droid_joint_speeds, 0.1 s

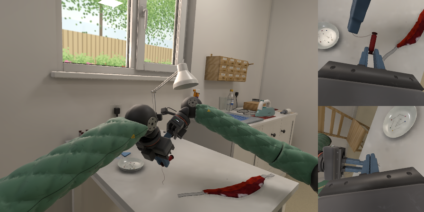R joints 48 53 -33 97 -74 84 -2, 799 -328 118, 6 73 -68, 59 -57 -56, 1. L joints 70 9 -69 97 -113 71 5, 736 -295 93, 16 -59 -79, -97 -26 0, 16. Torso joints 485. Camera 281 130 380, 75 -65 -16, -65 -76 6

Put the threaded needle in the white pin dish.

[0.15, -0.25, -0.17, -0.37, -0.21, 0.03, -0.18, 1.00, 0.07, -0.07, -0.09, -0.47, 0.16, 0.11, -0.35, 1.00, 0.000]
